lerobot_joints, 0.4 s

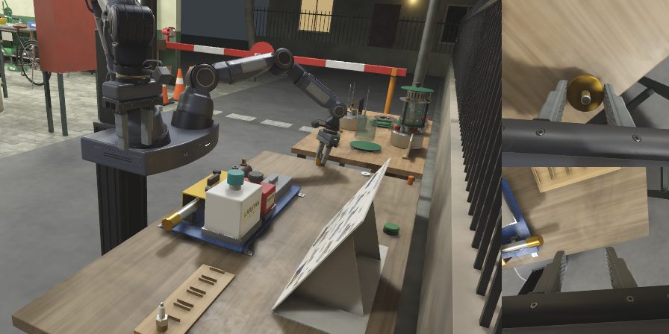R joints 38 11 -3 82 -15 73 -28, 351 -538 337, 0 0 -100, -17 -99 0, 48. L joints 43 63 13 53 -29 67 -160, 493 506 29, -15 -14 -98, -68 73 0, 43. Torso joints 581. Base. Camera 877 -1170 592, -37 86 -35, 91 41 7
{"right_j1.pos": 37.8, "right_j2.pos": 11.5, "right_j3.pos": -3.2, "right_j4.pos": 82.1, "right_j5.pos": -14.9, "right_j6.pos": 73.4, "right_j7.pos": -28.3, "right_grip.pos": 43, "left_j1.pos": 42.7, "left_j2.pos": 63.4, "left_j3.pos": 13.1, "left_j4.pos": 53.0, "left_j5.pos": -28.7, "left_j6.pos": 66.8, "left_j7.pos": -160.3, "left_grip.pos": 39, "t1.pos": 580.6, "forward.pos": 0.0, "left.pos": 0.0, "turn_left.pos": 0.0}

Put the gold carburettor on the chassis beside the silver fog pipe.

{"right_j1.pos": 37.8, "right_j2.pos": 11.5, "right_j3.pos": -3.2, "right_j4.pos": 82.1, "right_j5.pos": -14.9, "right_j6.pos": 73.4, "right_j7.pos": -28.3, "right_grip.pos": 43, "left_j1.pos": 42.6, "left_j2.pos": 63.3, "left_j3.pos": 13.1, "left_j4.pos": 53.3, "left_j5.pos": -28.7, "left_j6.pos": 66.7, "left_j7.pos": -160.1, "left_grip.pos": 31, "t1.pos": 580.6, "forward.pos": 0.0, "left.pos": -0.1, "turn_left.pos": 0.0}
